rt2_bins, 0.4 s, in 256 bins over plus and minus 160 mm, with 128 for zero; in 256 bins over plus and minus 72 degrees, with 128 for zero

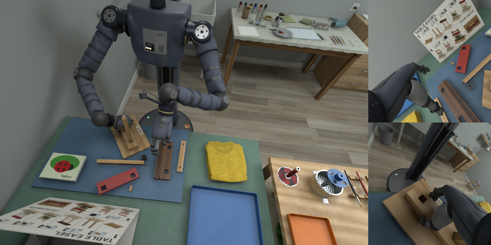R 416 -110 49, 0 0 -100, -89 45 0, 49, tips 17 15 124, 24 81 125, 7 76 125, -10 43 56, -22 42 51. L 557 151 243, 0 0 -100, -100 0 0, 96, tips 15 12 123, 23 -106 124, 6 -106 125, -10 -40 66, -21 -39 59. Base. Camera 942 306 922, -60 -9 -80, -22 97 6

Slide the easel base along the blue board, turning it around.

0 139 130 127 128 128 158 166 128 125 129 128 130 128 128 129 128 128 128 128 128 128 128 128 128 128 128 128 128 0 128 128 128 128 128 128 128 128 128 128 128 128 128 128 128 128 128 128
